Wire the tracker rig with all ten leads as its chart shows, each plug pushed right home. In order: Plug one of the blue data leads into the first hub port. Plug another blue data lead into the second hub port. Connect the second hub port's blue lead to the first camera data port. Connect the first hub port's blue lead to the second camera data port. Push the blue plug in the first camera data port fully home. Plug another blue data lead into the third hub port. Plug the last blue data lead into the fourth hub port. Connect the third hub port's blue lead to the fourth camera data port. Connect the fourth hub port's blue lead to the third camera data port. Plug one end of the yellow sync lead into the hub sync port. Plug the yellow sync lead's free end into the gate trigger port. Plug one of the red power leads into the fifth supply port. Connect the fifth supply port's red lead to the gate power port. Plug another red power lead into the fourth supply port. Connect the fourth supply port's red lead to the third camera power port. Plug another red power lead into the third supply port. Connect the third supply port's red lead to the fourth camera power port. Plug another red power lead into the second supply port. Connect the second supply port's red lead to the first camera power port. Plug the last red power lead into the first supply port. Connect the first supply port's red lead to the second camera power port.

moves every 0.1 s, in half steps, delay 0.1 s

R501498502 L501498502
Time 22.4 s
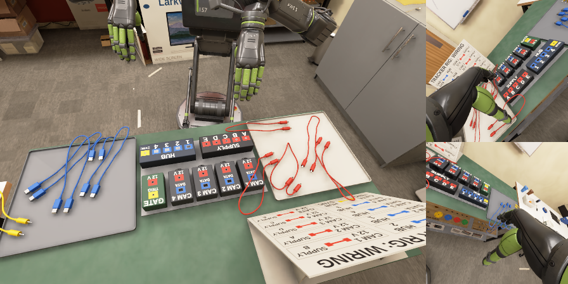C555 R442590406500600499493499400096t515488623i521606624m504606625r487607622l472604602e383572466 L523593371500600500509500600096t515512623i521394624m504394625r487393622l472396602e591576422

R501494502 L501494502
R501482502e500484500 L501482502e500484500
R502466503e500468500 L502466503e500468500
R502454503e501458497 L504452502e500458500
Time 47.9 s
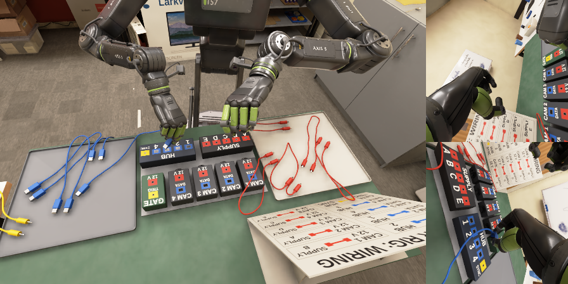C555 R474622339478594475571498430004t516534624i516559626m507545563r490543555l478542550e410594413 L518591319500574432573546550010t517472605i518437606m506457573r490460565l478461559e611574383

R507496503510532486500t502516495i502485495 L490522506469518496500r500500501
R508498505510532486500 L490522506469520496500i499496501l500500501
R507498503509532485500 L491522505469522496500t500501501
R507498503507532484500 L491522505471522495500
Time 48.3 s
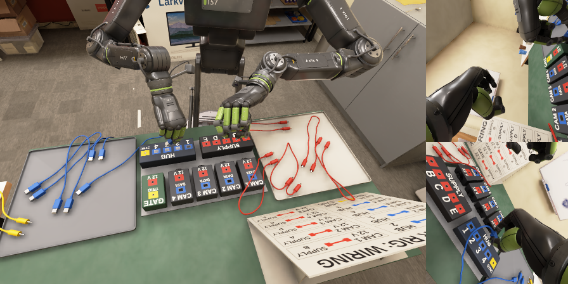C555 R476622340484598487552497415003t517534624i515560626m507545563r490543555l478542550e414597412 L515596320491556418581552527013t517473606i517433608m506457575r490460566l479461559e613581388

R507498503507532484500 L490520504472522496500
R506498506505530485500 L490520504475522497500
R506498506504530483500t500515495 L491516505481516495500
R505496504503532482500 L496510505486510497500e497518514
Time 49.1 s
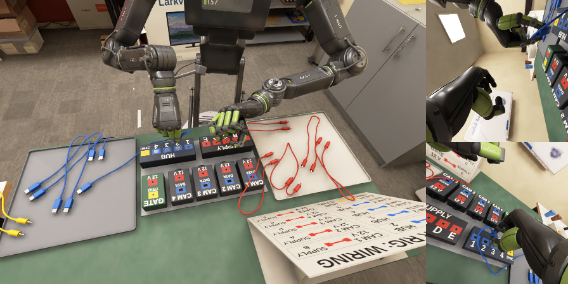C555 R479622341506600497508496400003t516534624i515560626m507545563r490543555l478542550e421604415 L512601320476536410586552498014t517473607i517433608m506457575r490460566l478461560e613590395

R504500507498532482500
R505498509497532483500
R507498507495530484500
R506498506495530484500
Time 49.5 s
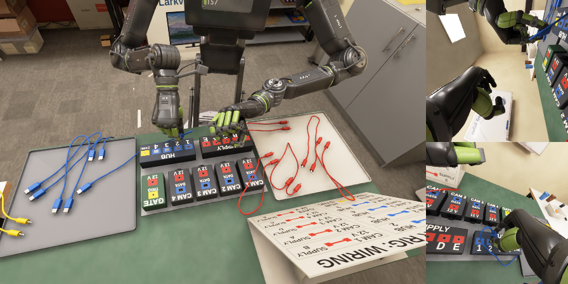C555 R481622342518598493483496402003t516534624i515560626m507545563r490543555l478542550e426609419 L512601320476536410586552498014t517473607i517433608m506457575r490460566l478461560e613590395

R505500509494532483500
R507500507492532484500
R507500507492532486500t500515495i503484494
R507498507492532486500
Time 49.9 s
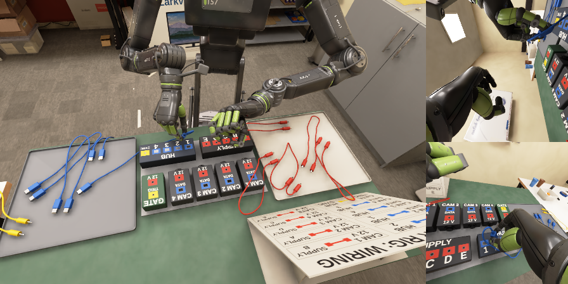C555 R482622343528594483460495409003t516534624i515560626m507545563r490543555l478542550e431614424 L512601320476536410586552498014t517473607i517433608m506457575r490460566l478461560e613590395

R508500509491532485500
R508500509489532486500
R508502509488532488500
R505504509488532488500
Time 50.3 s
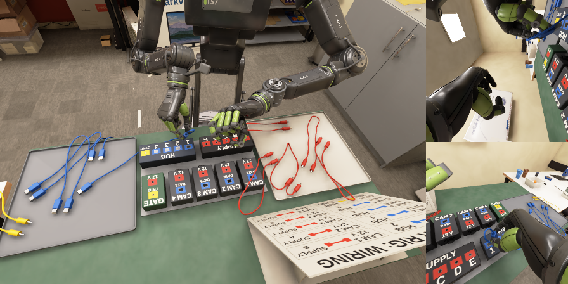C555 R484622344532589467436495424003t515535624i516560626m507545563r490543555l478542550e441620431 L512601320476536410586552498014t517473607i517433608m506457575r490460566l478461560e613590395

R504508507487532487500e530514526
R504512507486532490500e515508517
R503512505485532491500e507504507
R503512505485532491500e506502501
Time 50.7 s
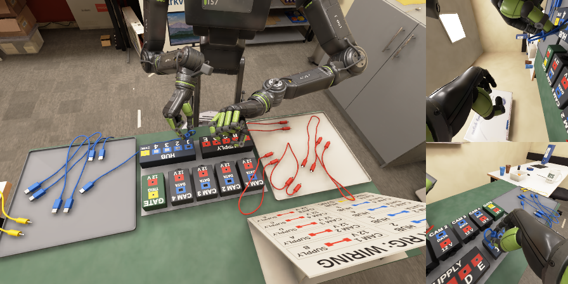C555 R485624345530583453420495440003t514535624i516560626m507545563r490543555l478542550e445622435 L512601320476536410586552498014t517473607i517433608m506457575r490460566l478461560e613590395

R504512507485532491500e509502499
R503512505484532493500e522504505
R503512505484532493500e535508511
R504512507485530495500
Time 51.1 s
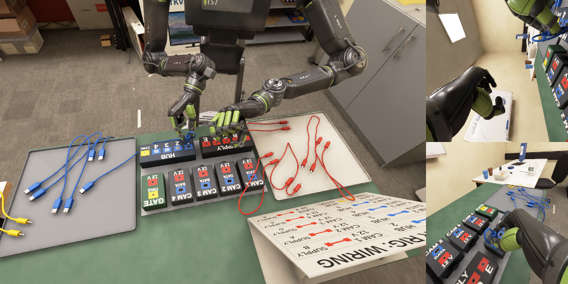C555 R485627345521573435407494464003t514535624i516560626m507545563r490543555l478542550e450623436 L512601320476536410586552498014t517473607i517433608m506457575r490460566l478461560e613590395

R503508505488522496500
R502504503492514498500
R501500502496508500500
hold
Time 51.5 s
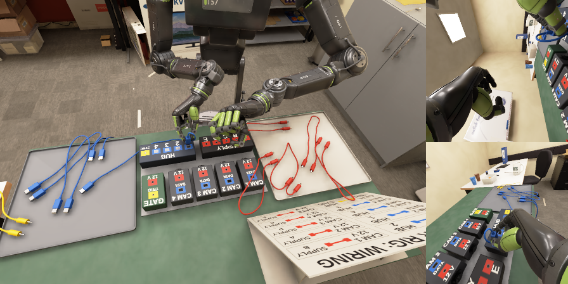C555 R486628345512567427402495479003t514535624i516560626m507545563r490543555l478542550e455624438 L512601320476536410586552498014t517473607i517433608m506457575r490460566l478461560e613590395

R498498501
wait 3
R497500502 L499496503
L498496504
R497500502
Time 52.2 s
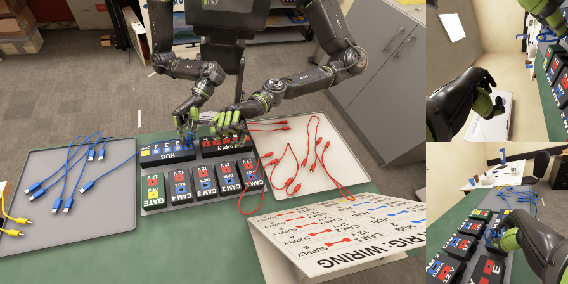C555 R486629345511567426402494480003t514535624i516560626m507545563r490543555l478542550e455624438 L512601320476536410586552498014t517473607i517433608m506457575r490460566l478461560e613590395

hold
hold
hold
L505496516501496502500
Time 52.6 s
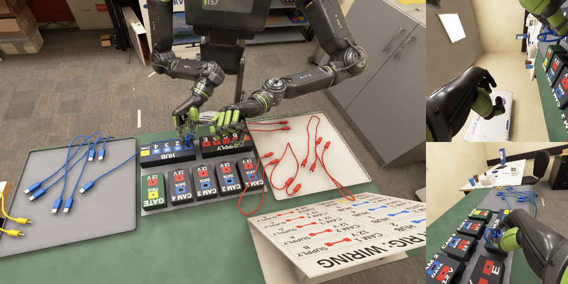C555 R485629345511567426402494480003t514535624i516560626m507545563r490543555l478542550e455624438 L512601320476536410586552498014t517473607i517433608m506457575r490460566l478461560e613590395

L508496532501490506500
L515496554502484511500
L519494566502480515500
L517494558501482513500
